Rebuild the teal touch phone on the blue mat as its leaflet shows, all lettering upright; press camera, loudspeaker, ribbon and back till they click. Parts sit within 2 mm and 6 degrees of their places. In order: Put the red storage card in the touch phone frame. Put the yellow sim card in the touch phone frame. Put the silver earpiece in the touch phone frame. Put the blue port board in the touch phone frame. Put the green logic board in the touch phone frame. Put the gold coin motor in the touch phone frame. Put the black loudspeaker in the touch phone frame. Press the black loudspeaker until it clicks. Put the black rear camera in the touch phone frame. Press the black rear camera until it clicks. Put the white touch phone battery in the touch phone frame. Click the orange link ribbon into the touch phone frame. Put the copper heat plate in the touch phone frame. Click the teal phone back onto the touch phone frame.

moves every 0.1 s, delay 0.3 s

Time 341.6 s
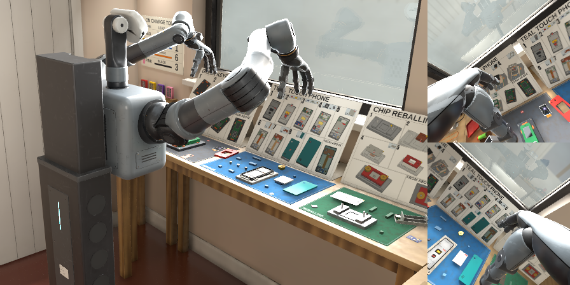C518 R565584633500600499568501573096t517487622i529606624m506607625r482607621e520559532 L494588734499600499432499426096t517513622i529394623m506393625r482393621e398584726

hold
R500498500 L500498500
R500492500e500492500 L500492500e500492500
R500484500e499483500 L500484500e500484500
R499477500e501481500 L499477500e501479500
R499474500e505484501 L499474500e502478500
R500477500e503481500 L500477500e501478500
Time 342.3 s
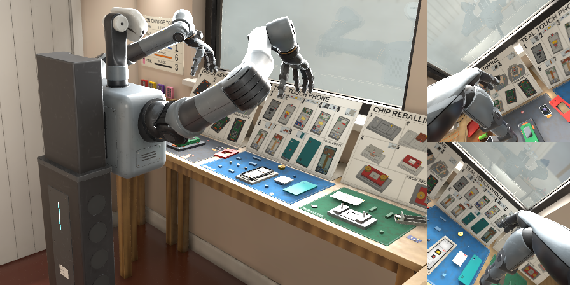C518 R566581633500600499568501573096t517487622i529606624m506607625r482607621e520558532 L494585734499600499433499426096t517513622i529394623m506393625r482393621e398583726

R501478500e501479500 L501478500e500477500
R500479500e499478500 L500479500e500478500
R499479500e500479500 L499478500e500479500
R499479500e500479500 L499479499e500479500
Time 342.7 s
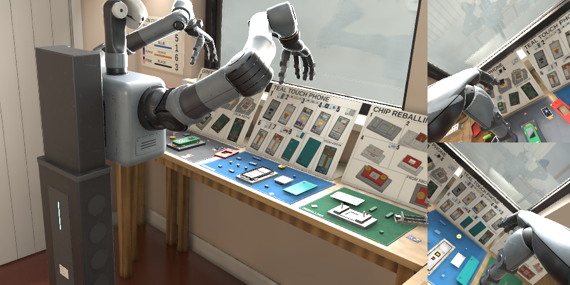C518 R565571633500600499568501573096t517487622i529606624m506607625r482607621e521550532 L494575734499600499433499426096t517513622i529394623m506393625r482393621e399573726

R500479500e500479500 L500479499e500479500
R501481500e498478500 L500482500e499481500
R500486500e495477499 L500487500e498483500
Re496485498 L500494500
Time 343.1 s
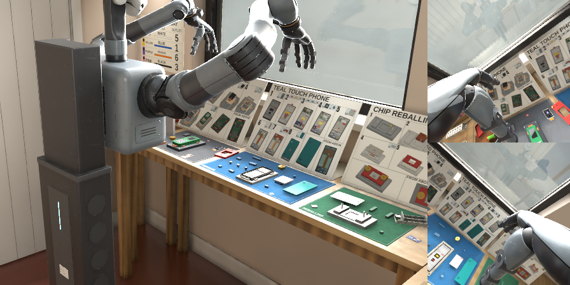C518 R565562633500600499568501573096t517487622i529606623m506607625r482607621e521541532 L493565734499600499433499426096t517513622i529394623m506393625r482393621e399564726

hold
hold
hold
hold
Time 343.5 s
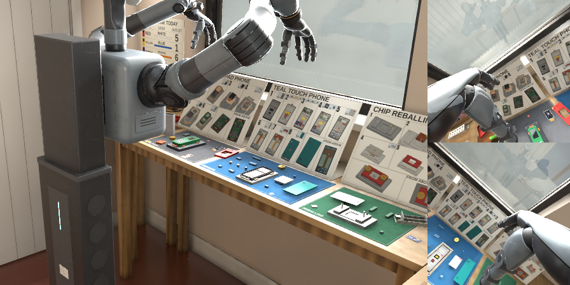C518 R565557633500600499568501573096t517487622i529606623m506607625r482607621e520532532 L493561734499600500433499426096t517513622i529394623m506393625r482393621e398557726

hold
Lm500507500r500502500
Lm500533495r502520501
Lm500555474r504551488
Li500501500m500550458r505561459
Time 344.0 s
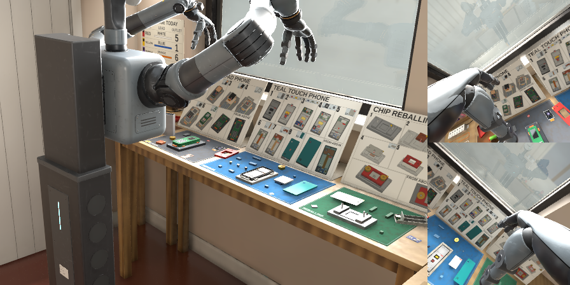C518 R565557633500600499568501573096t517487622i529606623m506607625r482607621e520532532 L494561734499600499433499426096t517513622i529394623m506393625r482393621e398557726

Lm500527462r503542450
hold
Lm500503492
Lm500500495r500500494
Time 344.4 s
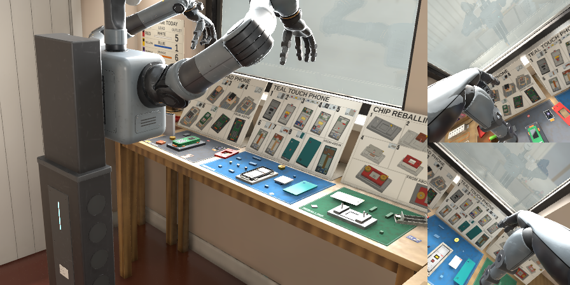C518 R565557633500600499568501573096t517487622i529606623m506607625r482607621e520532532 L494561734499600499433499426075t517513622i529395624m506448599r487446606e398557726

R501500498 L500502501t500497501i499508502m500500496r500499495
R507500490 L500511502499499501500t500492502i499513502r500499497
R514500480 L499524504498499502500t500488502i499513501
R522499468 L499541507496499503500t500493501i500504500
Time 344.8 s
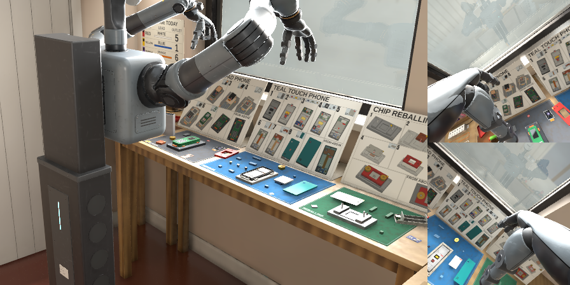C518 R565557633500600499568501573096t517487622i529606623m506607625r482607621e520532532 L494561734499600500433499426071t517513622i529395624m506457577r487461570e398557726

R527499460 L499555510495498505500t500496500i500503500
R523499466 L499561512494497505500t500497500
R516500477500500499500 L500562512494497505500
R508500489 L500562512494497505500t500497500
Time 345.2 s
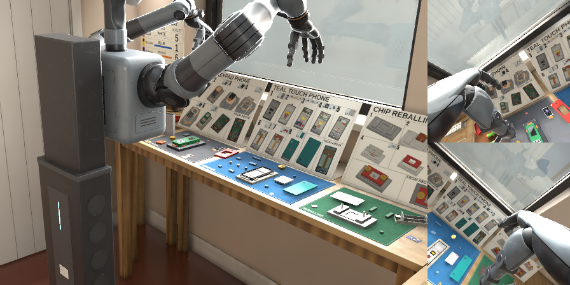C518 R571557625500600499568501573096t517487622i529606623m506607625r482607621e512528529 L493571736497600496434495425053t517502624i528409625m506456575r487460567e396561726

R502500497500500500500 L499562511494497505500t500494500i500506500m500500499r500500499
L498562511495497505500t500500499i500500499m500499500r500499500e498520498
L498561511495497505500t500497500i500503500m500500499e502517498
L499561511494497505500t499501500i500497500m500500501
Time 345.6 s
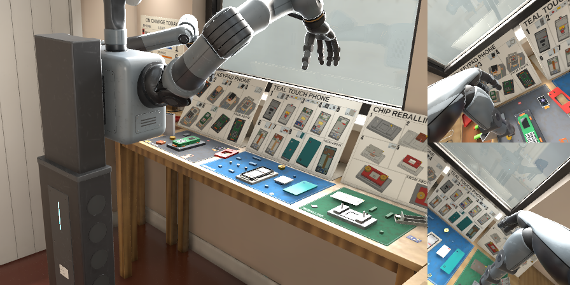C518 R579557614500600500568500573096t517487622i529606623m506607625r482607621e507527527 L493598740489598487438483424050t517499624i527410625m506456575r487460567e395571726

L499561511494498504500
L499560511495498504500t500501500r500501500
L499554510495497503500i500499500
L499540507496498502500
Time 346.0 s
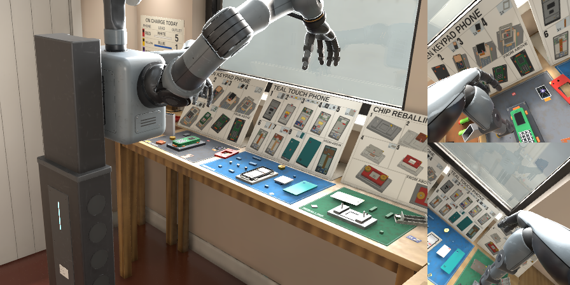C518 R579557614500600500568500573096t517487622i529606623m506607625r482607621e507527527 L491625745482596477443471423045t517496624i527413625m506456574r487459567e396580725

L499525504498499502500
L499512501
hold
hold
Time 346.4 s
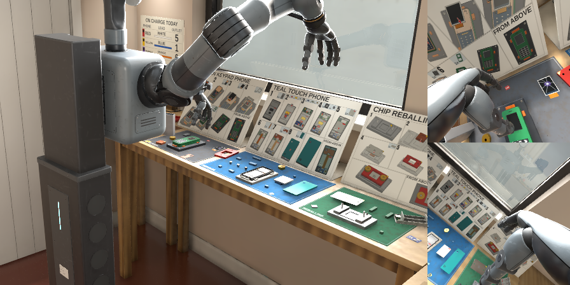C518 R579557614500600500568500573096t517487622i529606623m506607625r482607621e507527527 L491647749478592469447462424047t517497624i527411625m506456575r487460567e400589723

L500499501
L500500501
L502503499
L504506498
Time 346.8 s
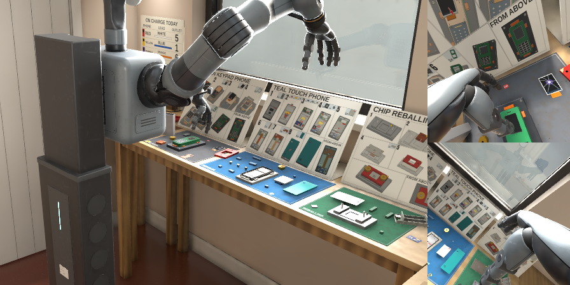C518 R579557614500600500568500573096t517487622i529606623m506607625r482607621e507527527 L490650749477592468448461424047t517497624i527410625m506456575r487460567e400590723

L504511498
L504513498
L503512498
L502507499
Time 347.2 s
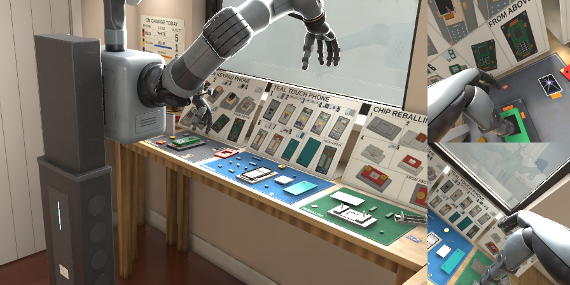C518 R579557614500600500568500573096t517487622i529606623m506607625r482607621e507527527 L491652749477592468448461424047t517497624i527410625m506456575r487460567e401590723

L500503500
L500501500
hold
hold
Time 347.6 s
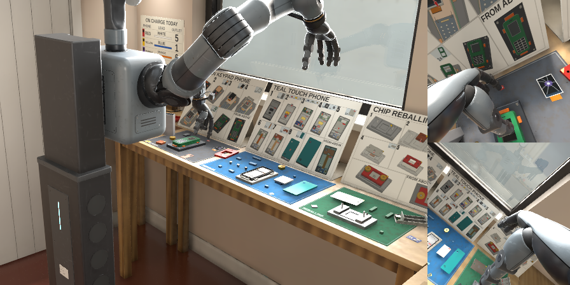C518 R579557614500600500568500573096t517487622i529606623m506607625r482607621e507527527 L493656748477592468448461424047t517497624i527410625m506456575r487460567e403593722

hold
L500500500
L500501500
hold
L500502500
hold
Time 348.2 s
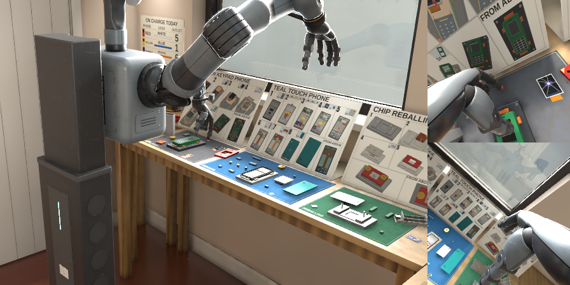C518 R579557614500600500568500573096t517487622i529606623m506607625r482607621e507527527 L493657748478592468448461424047t517497624i527410625m506456575r487460567e403593722

L499502500
hold
L500501500
L500501500
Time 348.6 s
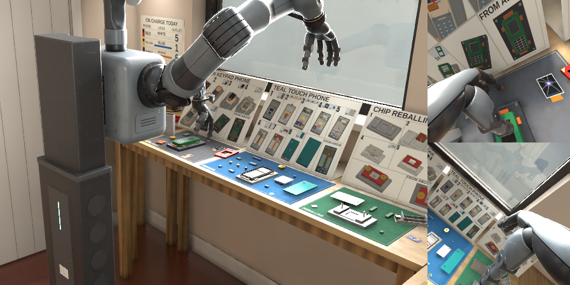C518 R579557614500600500568500573096t517487622i529606623m506607625r482607621e507527527 L493658748478592468448461424047t517497624i527410625m506456575r487460567e403593721

L500502500
hold
L500502500
L500500500
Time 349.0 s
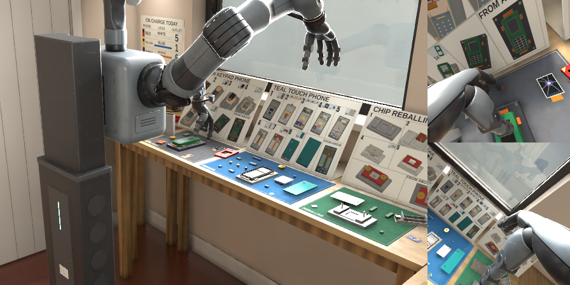C518 R579557614500600500568500573096t517487622i529606623m506607625r482607621e507527527 L493658748478592468448461424047t517497624i527410625m506456575r487460567e403593721

hold
Li500499500
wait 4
Li500499499
L499501500
L499501499
L500502497
L501502495i500500501
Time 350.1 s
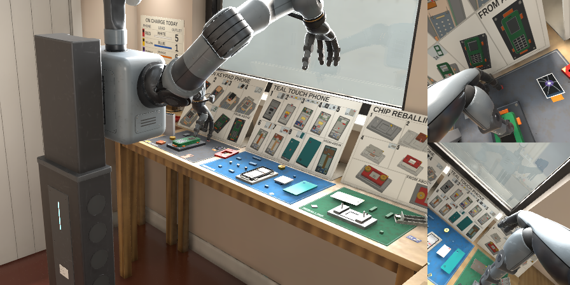C518 R579557614500600500568500573096t517487622i529606623m506607625r482607621e507527527 L493658748478592468448461424048t517497624i528410625m506456575r487460567e403593721

L503502491
L504502488
L505502487
L506501486
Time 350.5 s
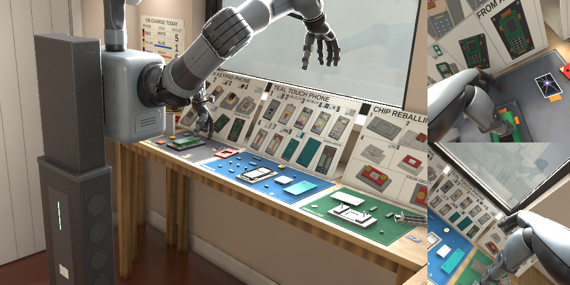C518 R579557614500600500568500573096t517487622i529606623m506607625r482607621e507527527 L493659747478592469448462424048t517497624i527410625m506456575r487460567e403594721

L506501485499500500500
L506501486
L505500487
L505500487
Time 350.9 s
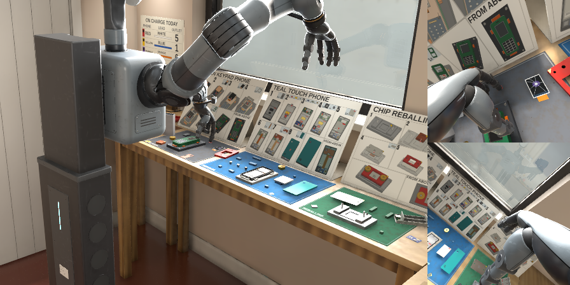C518 R579557614500600500568500573096t517487622i529606623m506607625r482607621e507527527 L495658741478592469448462424047t517497624i527410625m506456575r487460567e404595721

L504500490
L503500493i500499499
hold
hold
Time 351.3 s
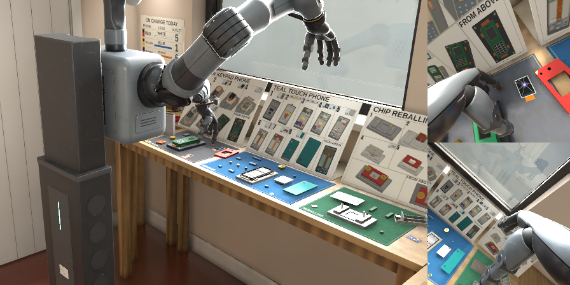C518 R579557614500600500568500573096t517487622i529606623m506607625r482607621e507527527 L498658736478592468448461424048t517497624i527410625m506456575r487460567e405596720

hold
L500497499i500501501
L500495499
L500491500i500501500
L500489500
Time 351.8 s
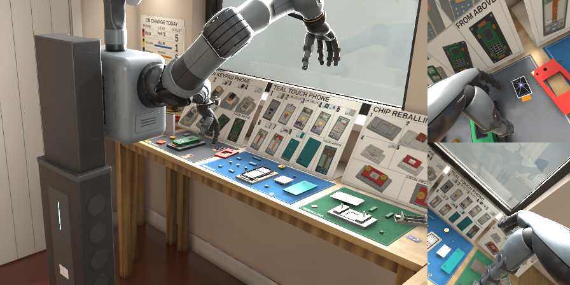C518 R579557614500600500568500573096t517487622i529606623m506607625r482607621e507527527 L498658735478592468448461424048t517497624i528409624m506456575r487460567e406596720

L500488500
L500490501
hold
L499498500
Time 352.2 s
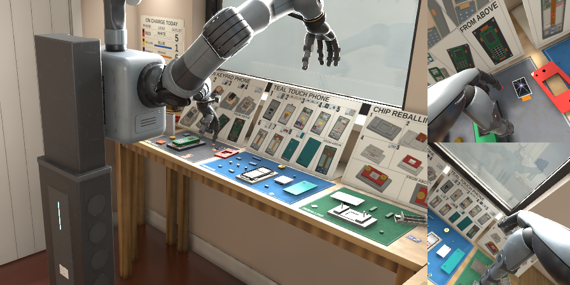C518 R579557614500600500568500573096t517487622i529606623m506607625r482607621e507527527 L498655734478592468448461424047t517497624i527411625m506456575r487460567e406595720

hold
L500500500
Lt500500499i500503496
L501501501501500499500t500495494i500508489
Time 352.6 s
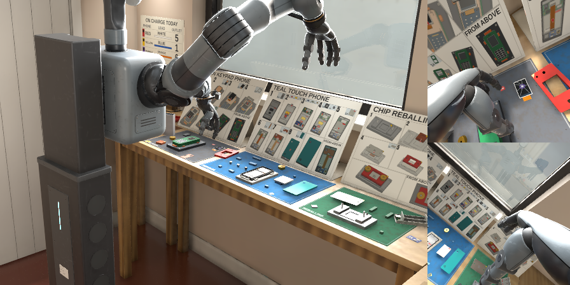C518 R579557614500600500568500573096t517487622i529606623m506607625r482607621e507527527 L498652735478592468448461424047t517497624i527410625m506456575r487460567e405594721

L501501502503500498500t500489486i499511485
L500502503505500497500t500489485i499510489
L501503505506500496500t500491490i499510495
L502503505507500495500t500491496i499510499
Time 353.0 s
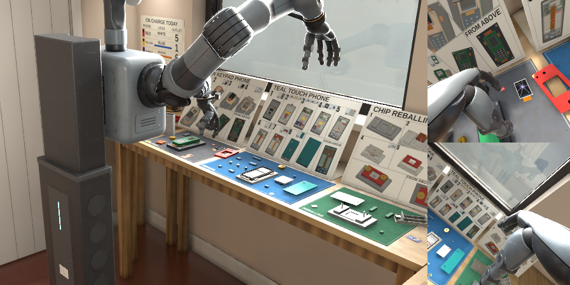C518 R579557614500600500568500573096t517487622i529606623m506607625r482607621e507527527 L499653735479593469447462424040t517493621i527418617m506456575r487460567e405594721

L502502505507500494500t500490499i499512500
L502501505507500494500t500489500i499505500
L502501506508500495500i499505500
L501501506508500495500t500494500
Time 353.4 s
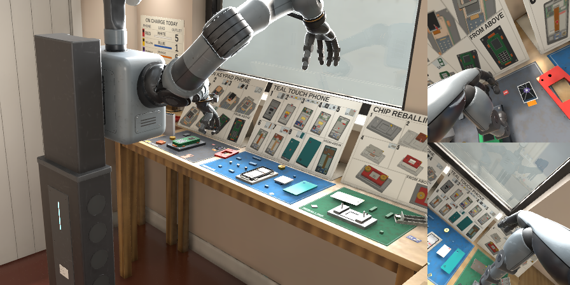C518 R579557614500600500568500573096t517487622i529606623m506607625r482607621e507527527 L499654737485596478445473421020t517480608i526431609m506456575r487460567e403595721

L502502505507500494500t500502498i499507497m500500498r500500499
L502504504506500495500t500504500i500501500m500500499r500499500
L501505504506500496500t500499500
L501505504505500496500m500500501
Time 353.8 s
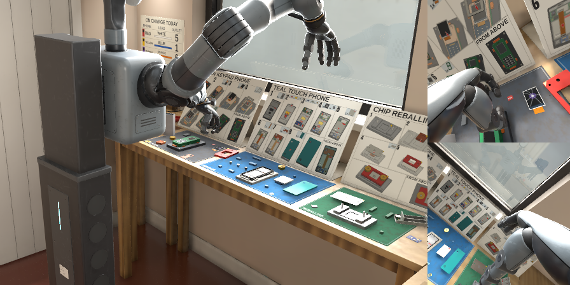C518 R579557614500600500568500573096t517487622i529606623m506607625r482607621e507527527 L500654740492599490444487418006t517470608i525438609m506456575r487460567e400597720

L501505502504500497500t501497499i500502499
L500504502503500498500t500499500i500499500r500501500
L501503501i500499500
L500501501501500499500
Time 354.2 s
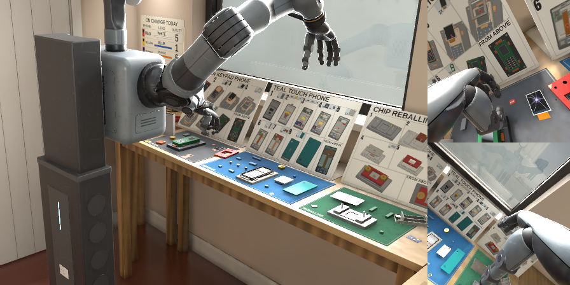C518 R579557614500600500568500573096t517487622i529606623m506607625r482607621e507527527 L501656742498600498443497418006t517470608i525439609m506456575r487459567e398599720

L500500500
hold
hold
L503504500
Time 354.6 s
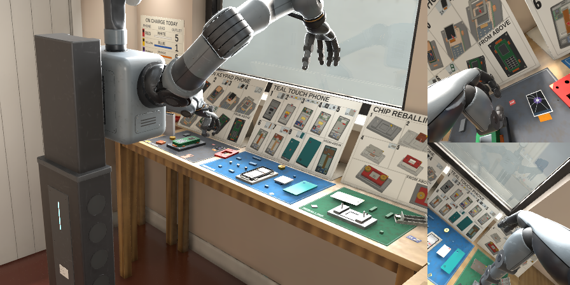C518 R579557614500600500568500573096t517487622i529606623m506607625r482607621e507527527 L501658743500600500443500418006t517470608i525438609m506456575r487460567e397600719

L506509499e507501499
L507514499
L507516500
L505514500
L502509500
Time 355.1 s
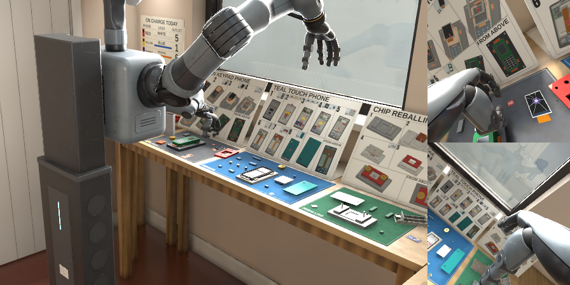C518 R579557614500600500568500573096t517487622i529606623m506607625r482607621e507527527 L503659743500600500443500418006t517470608i525438609m506456575r487460567e398600719

L500505499
hold
L500500500
hold
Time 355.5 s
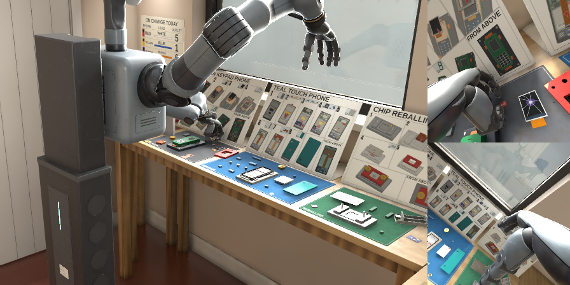C518 R579557614500600500568500573096t517487622i529606623m506607625r482607621e507527527 L505665743500600500443500418006t517470608i525438609m506456575r487460567e401602717

hold
L500502500
L500503501
L500503501
L500502500
L500502500
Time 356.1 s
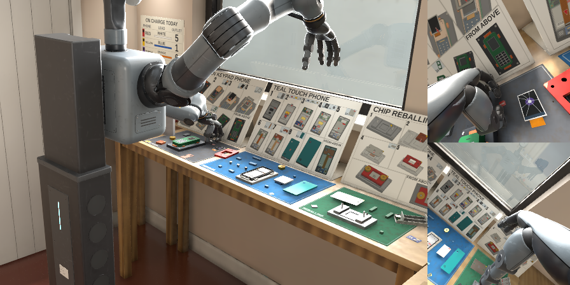C518 R579557614500600500568500573096t517487622i529606623m506607625r482607621e507527527 L505666743500600500443500418006t517470608i525438609m506456575r487460567e401603717

L500502500
hold
L500500500
hold
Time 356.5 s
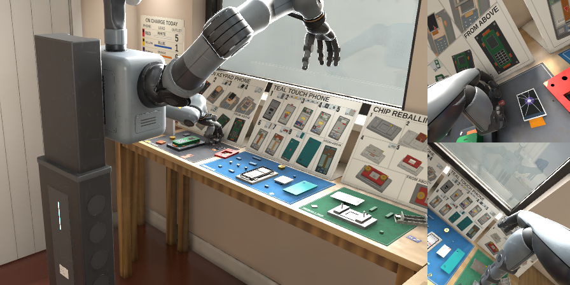C518 R579557614500600500568500573096t517487622i529606623m506607625r482607621e507527527 L505667743500600500443500418006t517470608i525438609m506456575r487460567e402603717

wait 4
Lt500496500i500504500
L500501500t500495500i500505500
Li500505500
Lt500497500i500505500
Lt500498500i500505500
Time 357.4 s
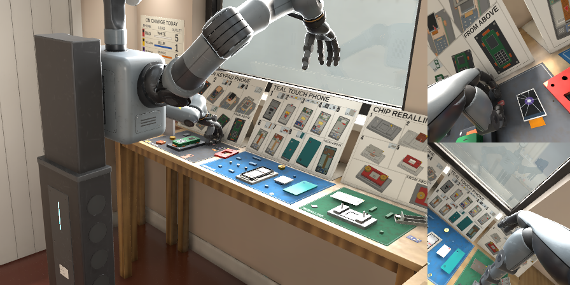C518 R579557614500600500568500573096t517487622i529606623m506607625r482607621e507527527 L505667743500600500443500418003t517468608i525440609m506456575r487460567e402603717

Lt500501499i500501499
Lt501499498i500502497m500500497r500500498
Li500502498r500500497
Lt501497499i500503499m500500497r500500497
Lm500500497r500500497
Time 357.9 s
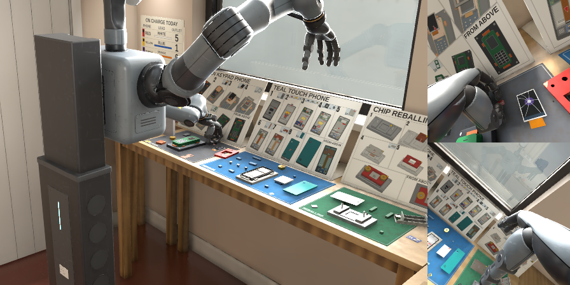C518 R579557614500600500568500573096t517487622i529606623m506607625r482607621e507527527 L505667743500600500443500418000t517465608i525444610m506456575r487460567e402603717

Lm500500497r500500497
L500499500t500497499m500500497
L500497500
L500494501m500500498r500499498
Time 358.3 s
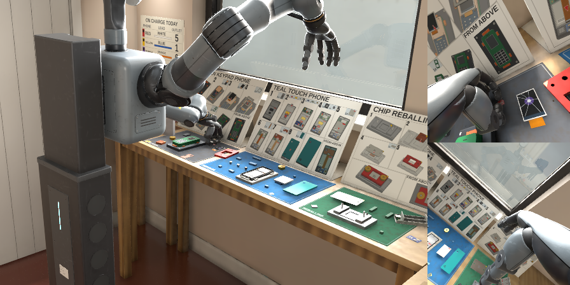C518 R579557614500600500568500573096t517487622i529606623m506607625r482607621e507527527 L505667743500600500443500418000t517466607i525444609m506456571r487460563e402603717

L500491500
L500488500
L499485500
L499481498
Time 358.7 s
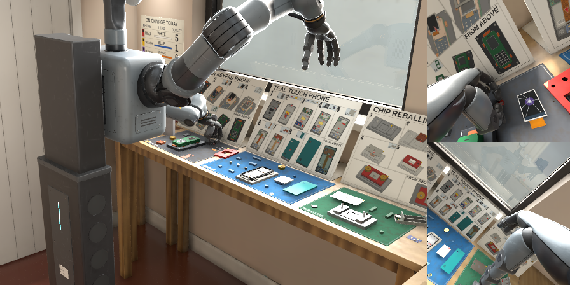C518 R579557614500600500568500573096t517487622i529606623m506607625r482607621e507527527 L505666743500600500443500418000t517466607i525444609m506456568r487460561e401603717

L498478495
L496479494
L495482493
L497489495
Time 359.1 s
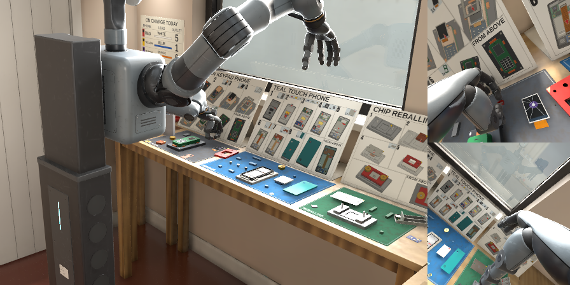C518 R579557614500600500568500573096t517487622i529606623m506607625r482607621e507527527 L505660743500600500443500418000t517466607i525444609m506456567r487459560e400601718

hold
hold
hold
B500500495
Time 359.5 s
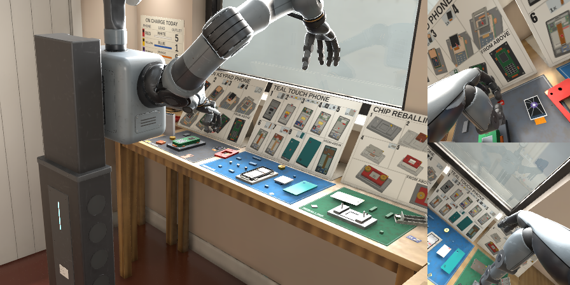C518 R579557614500600500568500573096t517487622i529606623m506607625r482607621e507527527 L503652740500600500443500418000t517466607i525444609m506456567r487459560e398599719

B500500482
B500500467
R501500498 B500500463
B500500474
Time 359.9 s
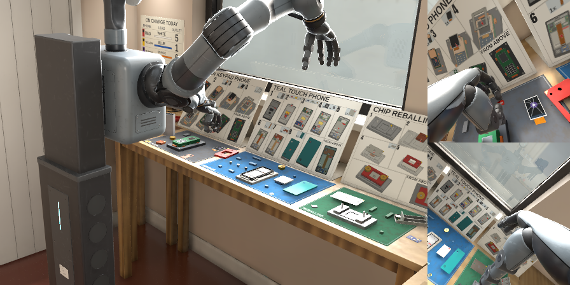C518 R579557614500600500568500573096t517487622i529606623m506607625r482607621e507527527 L504652740500600500443500418000t517466607i525444609m506456567r487459560e399599719

R500500499
R498499503
hold
hold
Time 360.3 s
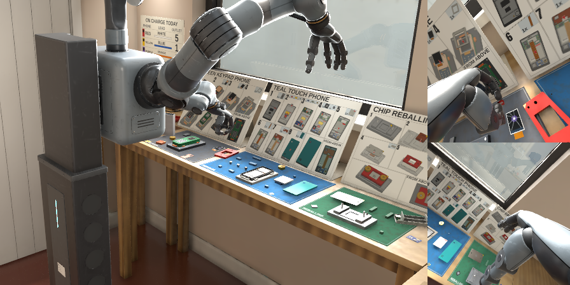C518 R580557598500600500575500566096t517487622i529606623m506607625r482607621e500527519 L516652731500600500436500424000t517466607i525444609m506456567r487459560e410599721

hold
hold
hold
hold
